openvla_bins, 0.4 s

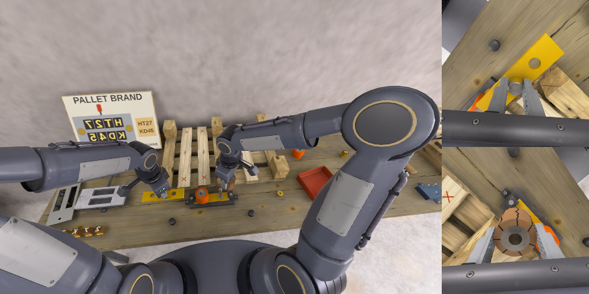R 29 125 647, 0 65 76, -53 64 -55, 54. L -218 169 627, 0 65 76, -69 -55 47, 20. Base. Camera 1521, 0 -65 -76

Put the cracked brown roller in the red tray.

200 119 134 128 128 128 102 128 128 128 128 128 128 1 128 128 128
